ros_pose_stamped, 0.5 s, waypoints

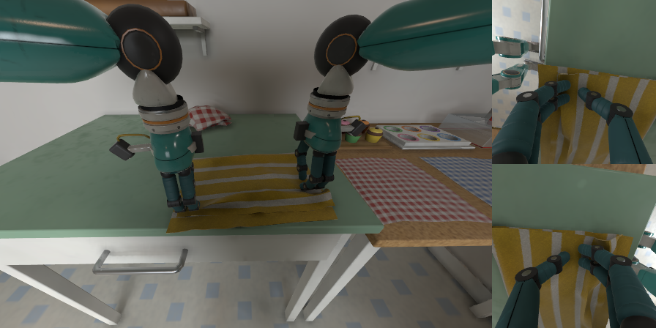R 472 -133 823, 0 0 -100, -99 -17 0, 12, tips 0 -15 145, 12 14 147, -12 14 147. L 417 109 823, 1 0 -100, 99 17 1, 11, tips 0 15 145, 12 -13 146, -12 -14 146. Base. Head 0 36. Camera 196 0 1061, 81 0 -58, 0 -100 0
right_pose: {position: {x: 0.4724, y: -0.1334, z: 0.8226}, orientation: {x: -0.766, y: 0.643, z: -0.002, w: 0.002}}
right_gripper: {position: 0.0117}
right_thumb: {thumb_x: 0.0000, thumb_y: -0.0147, thumb_z: 0.1454}
right_index: {index_x: 0.0115, index_y: 0.0143, index_z: 0.1466}
right_middle: {middle_x: -0.0115, middle_y: 0.0138, middle_z: 0.1466}
left_pose: {position: {x: 0.4168, y: 0.1086, z: 0.8235}, orientation: {x: 0.644, y: 0.765, z: 0.004, w: 0.002}}
left_gripper: {position: 0.0111}
left_thumb: {thumb_x: 0.0000, thumb_y: 0.0148, thumb_z: 0.1454}
left_index: {index_x: 0.0115, index_y: -0.0132, index_z: 0.1461}
left_middle: {middle_x: -0.0115, middle_y: -0.0136, middle_z: 0.1463}
base: {forward: 0.0000, left: 0.0000, turn_left: 0.000}
head: {pan: -0.001, tilt: 0.621}

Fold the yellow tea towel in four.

right_pose: {position: {x: 0.4703, y: -0.1331, z: 0.8440}, orientation: {x: -0.763, y: 0.647, z: -0.002, w: 0.002}}
right_gripper: {position: 0.0249}
right_thumb: {thumb_x: 0.0000, thumb_y: -0.0218, thumb_z: 0.1454}
right_index: {index_x: 0.0115, index_y: 0.0206, index_z: 0.1466}
right_middle: {middle_x: -0.0115, middle_y: 0.0206, middle_z: 0.1466}
left_pose: {position: {x: 0.4173, y: 0.1089, z: 0.8418}, orientation: {x: 0.644, y: 0.765, z: 0.004, w: 0.002}}
left_gripper: {position: 0.0252}
left_thumb: {thumb_x: 0.0000, thumb_y: 0.0219, thumb_z: 0.1455}
left_index: {index_x: 0.0115, index_y: -0.0212, index_z: 0.1460}
left_middle: {middle_x: -0.0115, middle_y: -0.0205, middle_z: 0.1463}
base: {forward: 0.0000, left: 0.0001, turn_left: 0.000}
